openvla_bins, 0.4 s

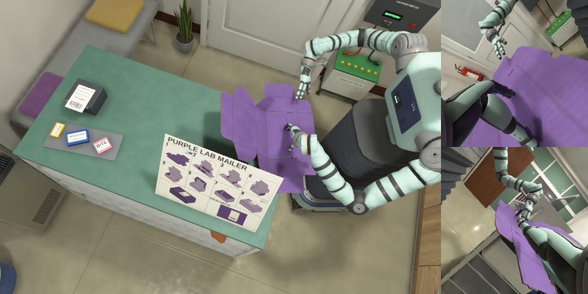R 371 -264 1458, -20 65 73, -30 68 -68, 24, tips 46 87 63, 22 118 85, 4 129 85. L 295 -35 1340, -24 36 90, 2 93 -36, 81, tips 13 11 103, 18 -86 105, 4 -90 106. Base. Camera 2101, 8 -38 -92

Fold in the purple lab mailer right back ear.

188 155 148 107 126 142 77 128 128 128 128 128 128 128 128 128 101 131 135 128 128 128 255 128 128 128 128 128 128 128 128 128 128 128 128
